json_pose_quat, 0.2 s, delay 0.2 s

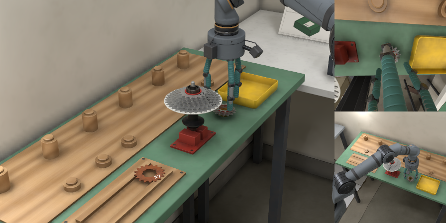R 615 -341 47, 0 0 -100, 71 -70 0, 78. Base. Camera -37 899 775, 50 -72 -48, -83 -55 -3
{"arm": {"position": [0.615, -0.341, 0.047], "rotation": [0.002, -0.923, -0.386, -0.001], "gripper": 0.078}, "base": [0.000, 0.000, 0.000]}

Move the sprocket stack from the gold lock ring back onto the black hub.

{"arm": {"position": [0.616, -0.341, 0.045], "rotation": [0.000, -0.923, -0.385, -0.002]}}
